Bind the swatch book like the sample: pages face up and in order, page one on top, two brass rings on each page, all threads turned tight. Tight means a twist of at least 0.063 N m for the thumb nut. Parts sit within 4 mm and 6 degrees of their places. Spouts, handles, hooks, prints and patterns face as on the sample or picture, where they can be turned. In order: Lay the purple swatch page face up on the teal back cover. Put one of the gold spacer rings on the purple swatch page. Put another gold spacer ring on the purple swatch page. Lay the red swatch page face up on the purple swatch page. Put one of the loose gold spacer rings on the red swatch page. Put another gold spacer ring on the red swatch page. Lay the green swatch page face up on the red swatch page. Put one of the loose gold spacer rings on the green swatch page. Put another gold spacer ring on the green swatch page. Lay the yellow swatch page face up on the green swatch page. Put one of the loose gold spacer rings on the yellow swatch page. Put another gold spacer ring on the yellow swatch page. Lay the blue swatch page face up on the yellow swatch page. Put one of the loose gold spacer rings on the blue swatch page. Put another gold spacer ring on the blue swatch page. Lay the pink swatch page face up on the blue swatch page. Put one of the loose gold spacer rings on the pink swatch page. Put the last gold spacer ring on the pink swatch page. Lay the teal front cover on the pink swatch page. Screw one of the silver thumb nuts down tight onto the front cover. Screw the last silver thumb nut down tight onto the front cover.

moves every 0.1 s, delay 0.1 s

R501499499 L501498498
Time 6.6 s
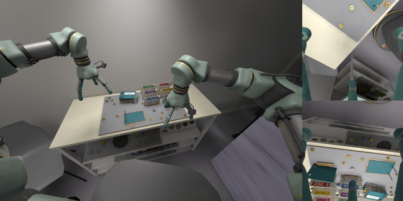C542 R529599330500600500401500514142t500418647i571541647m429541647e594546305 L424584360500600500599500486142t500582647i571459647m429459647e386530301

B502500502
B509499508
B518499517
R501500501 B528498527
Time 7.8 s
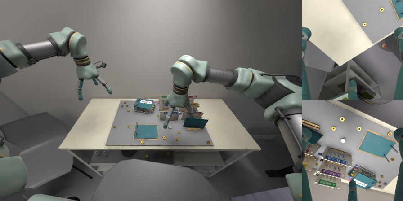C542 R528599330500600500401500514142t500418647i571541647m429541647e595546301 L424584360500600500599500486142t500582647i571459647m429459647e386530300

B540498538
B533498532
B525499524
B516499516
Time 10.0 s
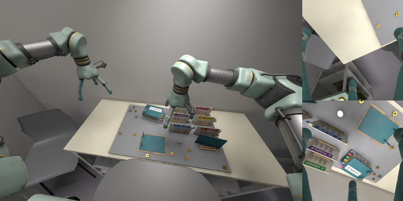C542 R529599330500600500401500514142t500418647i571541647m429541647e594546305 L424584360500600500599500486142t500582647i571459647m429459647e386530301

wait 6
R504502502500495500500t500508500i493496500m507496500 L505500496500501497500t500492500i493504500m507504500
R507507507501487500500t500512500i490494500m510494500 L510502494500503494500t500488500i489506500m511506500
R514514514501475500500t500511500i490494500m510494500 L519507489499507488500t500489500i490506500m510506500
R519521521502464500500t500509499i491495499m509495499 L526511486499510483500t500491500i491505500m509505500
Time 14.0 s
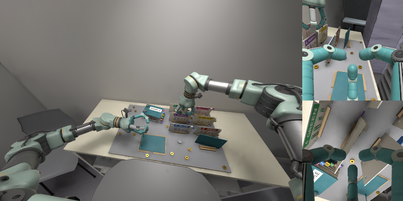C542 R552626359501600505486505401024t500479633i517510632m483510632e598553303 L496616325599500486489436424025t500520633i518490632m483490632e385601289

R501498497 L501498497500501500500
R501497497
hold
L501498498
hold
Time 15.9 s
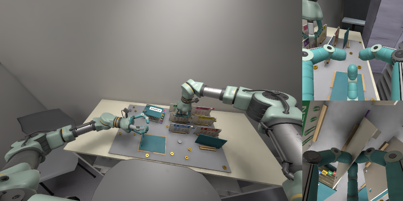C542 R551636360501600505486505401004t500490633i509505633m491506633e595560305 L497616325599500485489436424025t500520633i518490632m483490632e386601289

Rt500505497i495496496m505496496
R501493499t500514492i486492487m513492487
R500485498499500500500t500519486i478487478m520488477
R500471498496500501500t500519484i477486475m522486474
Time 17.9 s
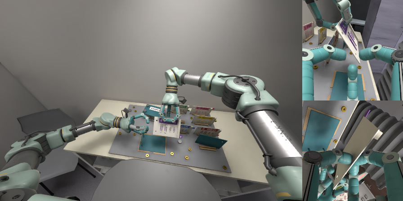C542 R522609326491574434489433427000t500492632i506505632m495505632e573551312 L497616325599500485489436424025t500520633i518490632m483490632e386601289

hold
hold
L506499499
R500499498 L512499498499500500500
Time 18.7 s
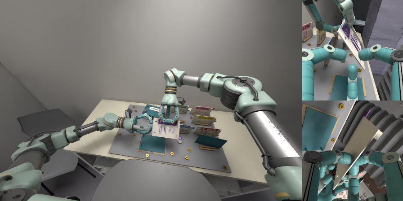C542 R521610325490573432489431428000t500492632i506505632m495505632e572552313 L502616324599500485489435425022t500518633i517490632m484490633e389604290

Lt500496500i496502500m504502500
L507498497t500496500i496502500m504502500
Lt500496500i496503500m504502500
Lt500496500i496503500m504502500
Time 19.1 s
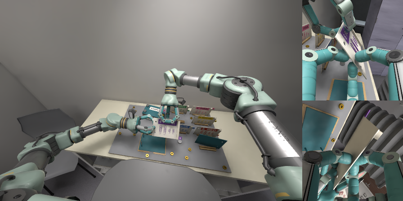C542 R521610325490573432489431428000t500492632i506505632m495505632e572552313 L506616324599500485489435425011t500512633i512493633m488493633e391606290

L501499499t500496500i496503500m504503500
Lt500501500i496503500m504503500
Lt500499499i499501499m501501499
Lt500492494i490506492m509506492
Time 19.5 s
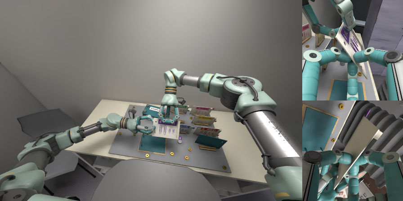C542 R521610325490573432489431428000t500492632i506505632m495505632e572552313 L506616324599500485489435425004t500511633i509495633m492495633e391606290

Rt500515489i482488483m517488483 Lt500484488i483510483m517510483
Rt500505497i493495495m507495495 Lt500481484i478513476m522513476
R501498499t500499500i501500500m499500500 Lt500482485i480513477m520513478
Rt500498500i502501500m498501500 Lt500482486i479514478m521514478
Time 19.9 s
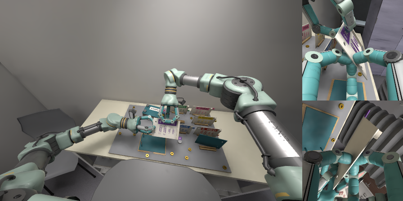C542 R521610325490573432489431428000t500492633i506505632m495505633e572552313 L506616324599500486489435425000t500509632i506495631m495495631e391606291

R502497500t500496500i503502500m497502500
R502492504t500496499i503502499m497502499 Lt500482485
R503486509501501500500t500489500i509505500m490505500
R503472514503504497500t500491500i509504500 Li480514477
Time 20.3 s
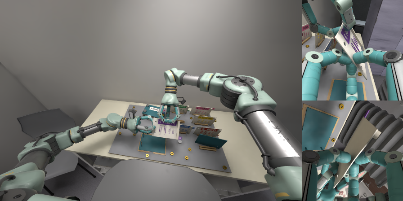C542 R521609326490573432489431428008t500487632i509507632m491507633e572551313 L506616324599500485489435425000t500508632i505495632m495495631e391606290

R505462514506507493500t500494500m492503500 L500499499499500500500
R511463504511513487500m496501500 L496501498496500501500
R517471490516519483500t500502500i500499500m500499500 L490505498491500502500
R525486475519525481500e561488481 L479512497481500503500
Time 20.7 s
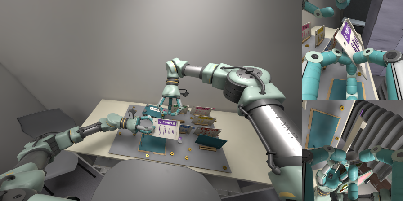C542 R523599330491578438477438425025t500479632i517511632m483511633e571544312 L505616323599500485489434426000t500508632i505495632m495495631e391606290

R532499465521528481500 L469519497471500505500
R536511460522530482500 L460525496463500506500
R537520458522531483500 L457529497458500507500
R534528460522533485500 L463535497457500506500
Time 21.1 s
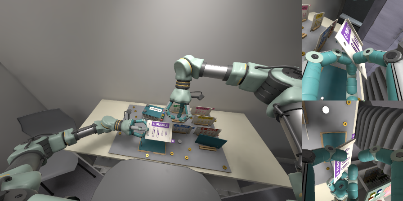C542 R531598323494590457449460424021t500481633i516510632m484510633e591541305 L497621323599500486492417445000t500508632i505495632m495495631e387604287

R530534463522533487500 L472539498458500506500
R524540470522533490500 L484536498465500505500
R518544477521532492500 L493528499474500504500
R511539485518527495500 L498517499484500503500
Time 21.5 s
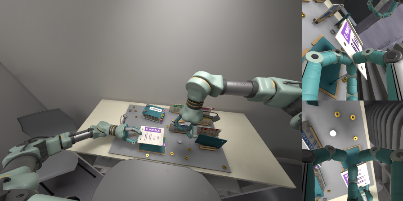C542 R542611312498599485418490444021t500481633i516510632m484510633e608546297 L487634323599500486498400490000t500508632i505495632m495495631e384604284

R506531491513520497500 L500508499
R502519495508512498500
R501509497504506499500
hold
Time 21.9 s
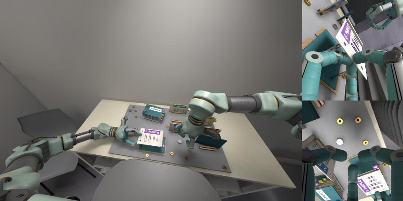C542 R544620310500600499408500462021t500481633i516510632m484510633e612554294 L486637323599500486500400501000t500508632i505495632m495495631e385605285

hold
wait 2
L501499499
L502500499501500501500
L503501499501500502500
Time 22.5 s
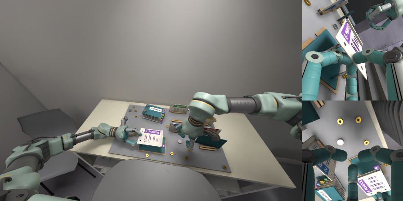C542 R544621309500600500407500463021t500481633i516510632m484510633e612554294 L486637323599500486500400500000t500508632i505495632m495495631e385605285

L504501499502500503500
L503502499e501496505
L502503499501500503500
L501505499501500503500
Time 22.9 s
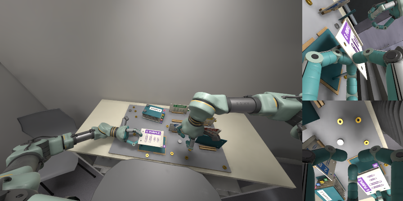C542 R544621309500600500407500463021t500481633i516510632m484510633e612554294 L487638323599503486503400499000t500508632i505495632m495495631e385605285

L501506499501500504500
L501507499501500504500
L501506499501500504500
L500506499501500505500
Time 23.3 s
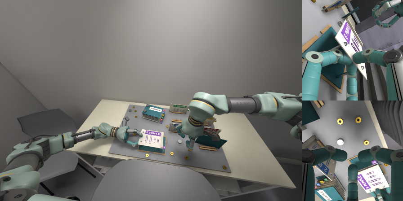C542 R544621309500600500407500463021t500481633i516510632m484510633e612554294 L487641323599507486507400498000t500508632i505495632m495495631e385604286

L500506499501500505500
L500506499501500505500
L501506499500500505500
L501506499501500506500
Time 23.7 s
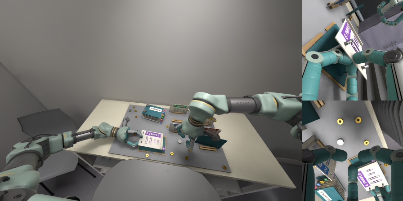C542 R544621309500600500407500463021t500481633i516510632m484510633e612554294 L487643323598512486512401497000t500508632i505495632m495495631e385603287

L501506499501500506500
L500506499501500506500
L500506499501500505500
L500506499501500505500
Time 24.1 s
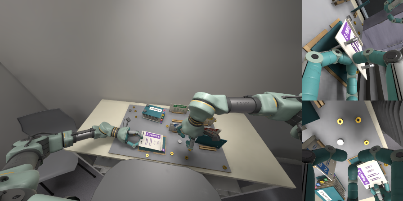C542 R544621309500600500407500463021t500481633i516510632m484510633e612554294 L487646323597518486518402497000t500508632i505495632m495495631e385602288

L500506499501500505500
hold
hold
hold
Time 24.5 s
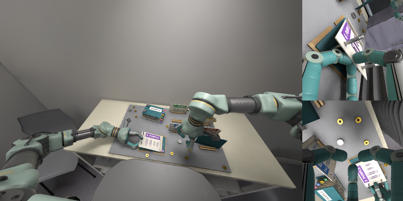C542 R544621309500600500407500463021t500481633i516510632m484510633e612554294 L487648323596523486522403496000t500508632i505495632m495495631e385601288

hold
R494502498 Lt500485488i483512482m517512482
R487506497 L501497499t500494496i493505494m507505494
R473513495 Lt500501500i501500500m499500500
R461519493 L499497499t500502500i502499500m498499500
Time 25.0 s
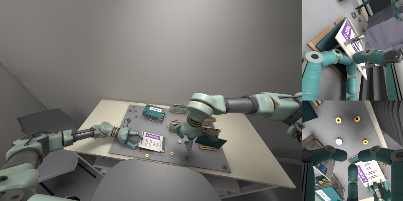C542 R542622309500600500407500463021t500481633i516510632m484510633e611555295 L487648323596523486523403496000t500509632i506495632m495495631e385601288

R450524492 L496497500t500504500i503498500m497498500
R444527491 L493497500t500504500i503498500m497498500
R441529491 L490496501t500504500i504498500m496498500
R440529490 L488496501500500501500m496499501
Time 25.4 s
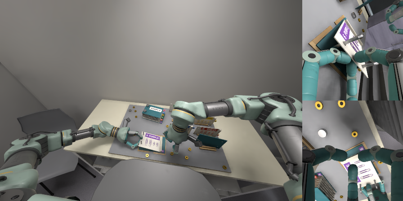C542 R527630307501600500407501462021t500481633i516510632m484510633e598561303 L486647323596523486523403496008t500513632i509493632m491493632e384600288

R440529490 L481493502501500503500t500501500i503500501
R441529490500501501500 L475490503504500507500t500503500i505499501m495499501
R443529490 L472487505507501513500t500504500m495498500
R448528491 L473486505510503518500i504498500
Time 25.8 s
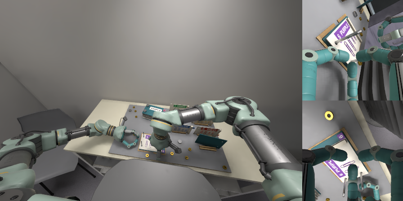C542 R508639304501600500407500463021t500481633i516510632m484510633e579570310 L480646324595527487527404494015t500516633i513492633m487492632e382597287

R460525492 L475485506511504522500i502499500m498499500
R474520495 L475485506512504523500
R487513497 L476484506512505524500
L476485506512505524500
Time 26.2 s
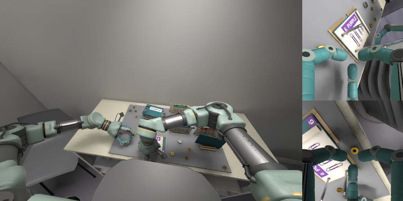C542 R496647302500600500407500463021t500481633i516510632m484510633e566578311 L472642326586549487547413482021t500519632i516491633m484491632e376585288

L476485506512506524500
L476485506511506524500
L476485506511507525500
L477485506510507525500e501470510
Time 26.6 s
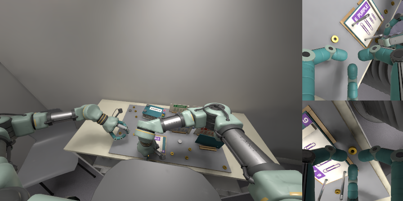C542 R495648302500600500407500463021t500481633i516510632m484510633e564580311 L464639328572568490563429470021t500519632i516491633m484491632e373574289

L477486506510508525500
L477486506509508525500
L477486506509509525500
L477486506508509525500
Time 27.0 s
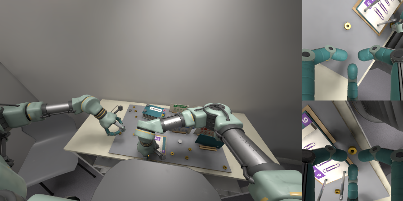C542 R495648302500600500407500463021t500481633i516510632m484510633e564580311 L455635330548587493577454456021t500519632i516491633m484491632e374565292

L477486506507509525500
L477486506507509525500
L478486505506509524500
L479487505505509523500
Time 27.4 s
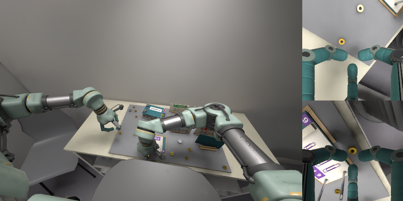C542 R495648302500600500407500463021t500481633i516510632m484510633e564580311 L448632332526596496581476447021t500519632i516491633m484491632e376559296

L483489504504507520500
L488491503503505515500
L493494501502503509500
L497497500501502505500
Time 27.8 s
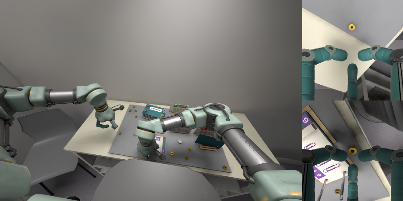C542 R495648302500600500407500463021t500481633i516510632m484510633e564580311 L441629334503600500579498439021t500519632i516491633m484491632e380553300

L499498499500501502500
hold
hold
hold
R500506499
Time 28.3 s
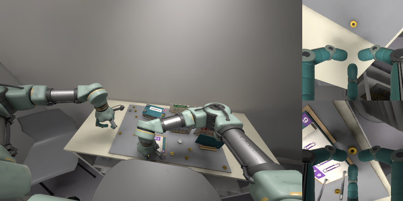C542 R495648302500600500407500463021t500481633i516510632m484510633e564580311 L440628334500600501579500438021t500519632i516491633m484491632e381552301

R500514499501499500500
R500519499
R501518499t500504500i497498500m504497500
R501513499500500500500t500505500i496498500
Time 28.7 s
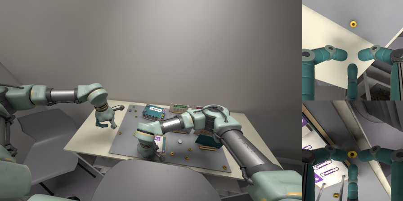C542 R495652302500600500407500463021t500481633i516510632m484510633e563582310 L440628334500600500579500438021t500519632i516491633m484491632e381552301

Ri496498500m504497500
Rt500504500i496498500m505497500
R501500499t500504500i496497500m501500500
Rt500499500i496497500
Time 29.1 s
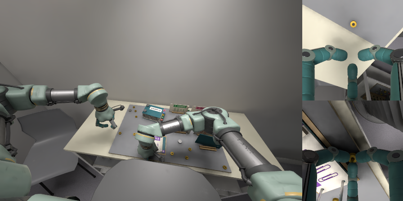C542 R495655302500600500407500463011t500486633i512507632m488507633e563584310 L440628334500600500579500438021t500519632i516491633m484491632e381552301

Rt500500499i499499499m502498498
Rt500502498i496497497m506496497
R501499499t500504498m506497497
R501492499i496498497m506497497
R501481500500499500500
R499463506500496500500
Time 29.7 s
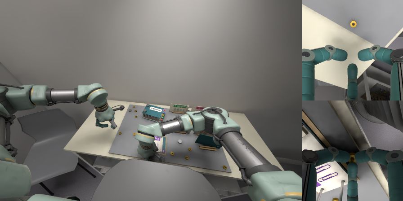C542 R495655302500600500407500463011t500486633i511506633m488507633e564584310 L440628334500600500579500438021t500519632i516491633m484491632e381552301

R497448513500492500500t500503498m505497497
R493444528500485500500
R490449543500477500500
R487464556500470500500
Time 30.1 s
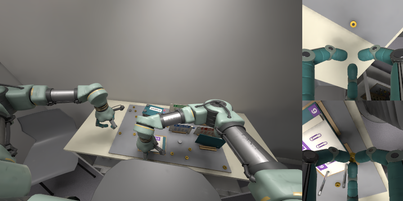C542 R494644305500600500409500458011t500486633i511506633m488507633e563574312 L440628334500600500579500438021t500519632i516491633m484491632e381552301

R486478562500467500500
R488491554500470500500
R492499540501476501500m506497496
R496502523501485501500i495497496
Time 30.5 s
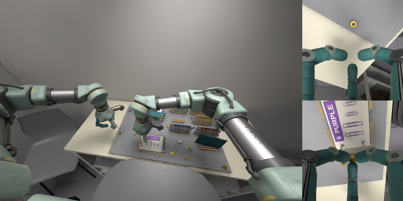C542 R489633324500600500428500430011t500486633i511507633m488507633e558563314 L440628334500600500579500438021t500519632i516491633m484491632e381552301

Ri496498497m505497497
hold
hold
hold
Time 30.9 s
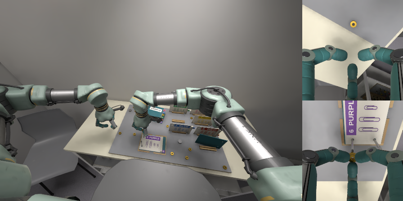C542 R488634330500600500438500422011t500486633i511507632m488507633e556562314 L440628334500600500579500438021t500519632i516491633m484491632e381552300

hold
R501500499
R500502498
R500504498
R500506498
R500507498
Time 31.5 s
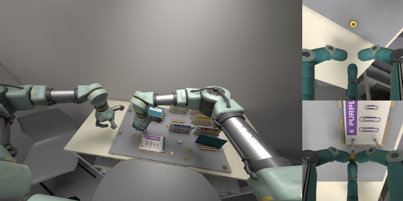C542 R488635330500600500438500421011t500486633i511507632m488507633e556563314 L440628334500600500579500438021t500519632i516491633m484491632e381552300

R501507499
R501506499
R501506499
R501507499
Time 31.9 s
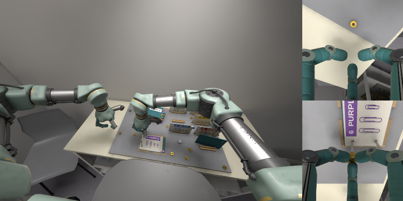C542 R488637330500600500438500421011t500486632i511507632m488507633e556564314 L440628334500600500579500438021t500519632i516491633m484491632e381552300

R501498499i495497497m506497496
Rm507497495
R501496499
hold
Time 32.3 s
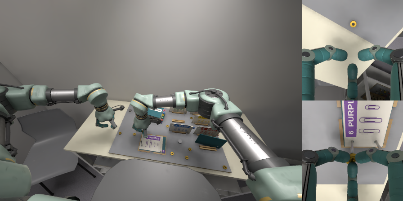C542 R488638330500600500438500421011t500486632i511507632m488507633e556565314 L440628334500600500579500438021t500519632i516491633m484491632e381552301

Rm506497496
hold
Ri496498497m504498497
R501496498
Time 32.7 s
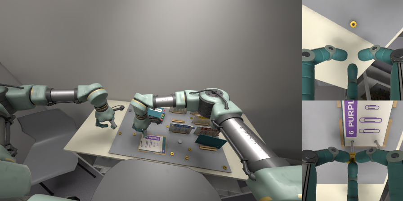C542 R488637330500600500438500421011t500486633i511507632m489507633e556564314 L440628334500600500579500438021t500519632i516491633m484491632e381552300

R501493499
R501489499
R501488499
R501490498
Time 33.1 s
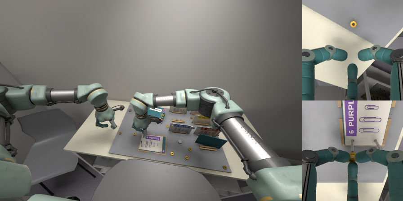C542 R488636330500600500438500421011t500486633i511507632m488507633e556564314 L440628334500600500579500438021t500519632i516491633m484491632e381552300

hold
hold
R501498499
hold
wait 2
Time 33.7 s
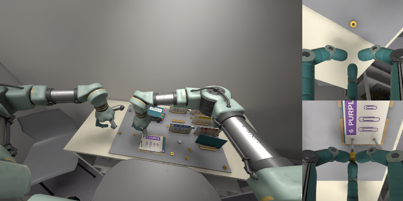C542 R488634330500600500438500421011t500486633i511507632m488507633e556562314 L440628334500600500579500438021t500519632i516491633m484491632e381552300

hold
R501501499
R501503499
R501505499
R501506499
R501507498
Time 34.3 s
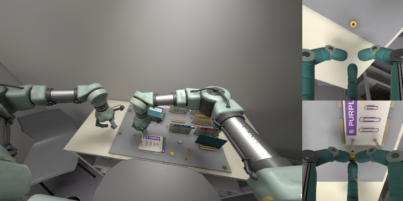C542 R488635330500600500438500421011t500486633i511507632m488507633e556563314 L440628334500600500579500438021t500519632i516491633m484491632e381552300

R501507498
R501507498
R501506499
R501507499
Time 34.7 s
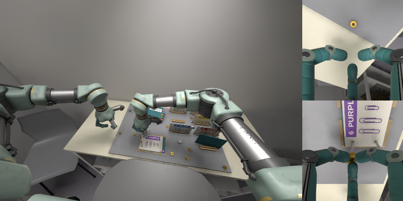C542 R488638330500600500438500421011t500486633i511507632m488507633e556564314 L440628334500600500579500438021t500519632i516491633m484491632e381552300

R500507499
R500507499
hold
Ri496497497m504498498
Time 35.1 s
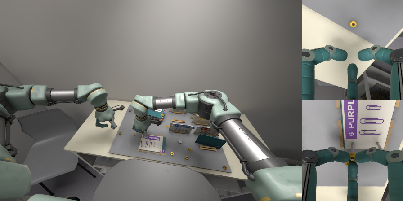C542 R488640330500600500438500421011t500486633i511507632m488507633e555566314 L440628334500600500579500438021t500519632i516491633m484491632e381552300

hold
hold
R501502498
R501507498
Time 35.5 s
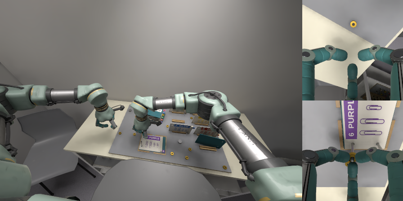C542 R488641330500600500438500421011t500486633i511507632m489507633e555567314 L440628334500600500579500438021t500519632i516491633m484491632e381552300

R501514499
R501520499
R501524499
R501525499
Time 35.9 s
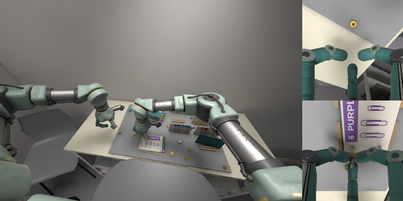C542 R488645330500600500438500421011t500486633i511507632m489507633e555569313 L440628334500600500579500438021t500519632i516491633m484491632e381552301

R501522499
R501517498t500502499i497497498m503498499
Rt500501499i499499499m501499499
R501502499t500499500i501500500m499500500
